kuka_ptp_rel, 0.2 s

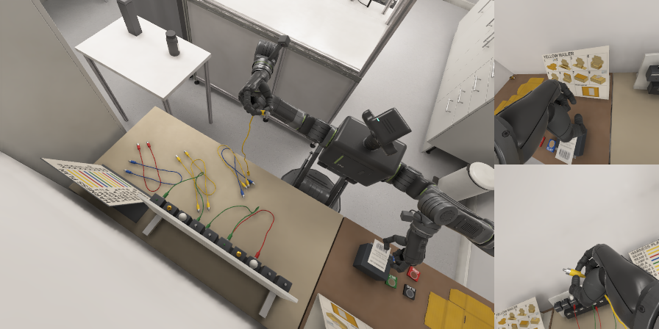R joints 151 70 -67 83 -81 80 -109, 416 -382 585, 54 76 -36, 84 -49 24, 1, tips 17 35 106, 18 57 108, 6 45 63, -10 43 56, -22 42 51. L joints 141 45 -85 109 -91 104 -79, 468 177 321, 16 -23 -96, -82 -57 0, 12, tips 17 -28 106, 17 -66 108, 7 -43 74, -10 -40 66, -22 -39 59. Torso joints 174. Base. Camera 812 -245 1105, -42 -16 -89, -53 85 9

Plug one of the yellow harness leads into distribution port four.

R: GRIP(0.0)
L: GRIP(12.3)
